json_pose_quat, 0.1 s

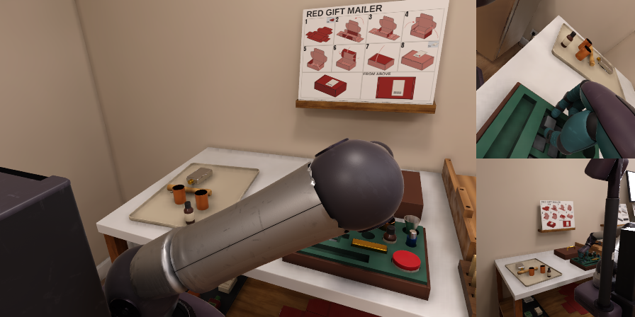R 444 -170 51, 1 8 -100, 2 100 8, 10, tips 15 31 124, 15 66 125, 6 45 63, -10 41 56, -22 41 51. Base. Camera -203 -313 521, 82 42 -39, 42 -90 -7
{"arm": {"position": [0.444, -0.170, 0.051], "rotation": [0.002, 0.010, 0.999, 0.039], "gripper": 0.010, "thumb": [0.015, 0.031, 0.124], "index": [0.015, 0.066, 0.125], "middle": [0.006, 0.045, 0.063], "ring": [-0.010, 0.041, 0.056], "little": [-0.022, 0.041, 0.051]}, "base": [0.000, 0.000, 0.000]}

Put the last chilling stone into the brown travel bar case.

{"arm": {"gripper": 0.013, "thumb": [0.015, 0.027, 0.124], "index": [0.015, 0.068, 0.125], "middle": [0.006, 0.045, 0.064], "ring": [-0.010, 0.042, 0.056], "little": [-0.021, 0.041, 0.051]}}
